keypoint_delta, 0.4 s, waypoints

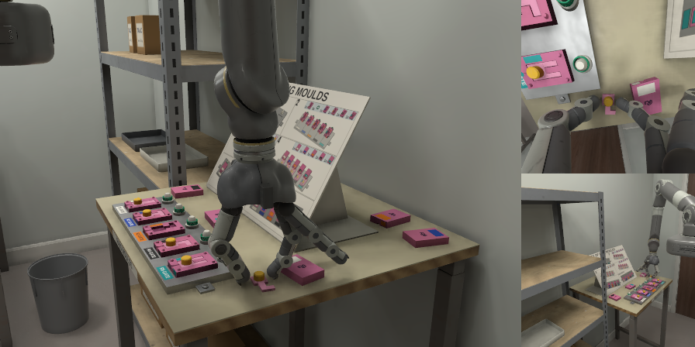R -4 351 675, 3 100 1, 96 -3 28, 27, tips 0 -26 176, 30 124 158, 0 24 178, -30 124 158. Base. Camera 376, 0 28 96, 100 0 0

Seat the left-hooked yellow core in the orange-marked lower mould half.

R500500500506501501497501498t500503500i500502498m500497500r500501499 B500500500
